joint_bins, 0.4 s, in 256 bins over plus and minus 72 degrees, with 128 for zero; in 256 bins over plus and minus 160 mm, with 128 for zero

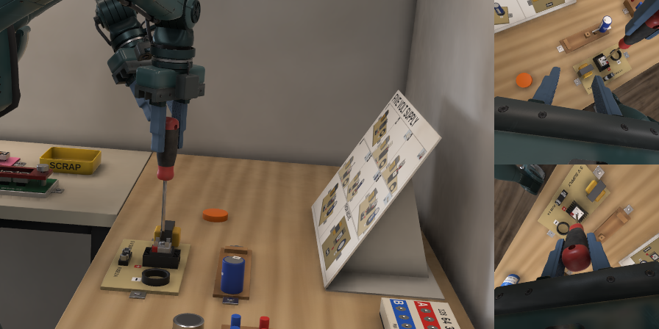R joints 126 21 -116 104 -59 73 112, 408 -57 1033, -1 0 -100, 67 74 0, 32. L joints 128 56 -119 138 -100 45 -138, 396 105 1049, 46 -46 -76, -71 -70 0, 50. Torso joints 381. Base. Camera 425 -1329 1346, 8 96 -26, 99 -7 7

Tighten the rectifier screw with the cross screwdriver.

118 132 140 128 119 137 42 46 128 128 128 128 128 128 128 116 128 128 128 128
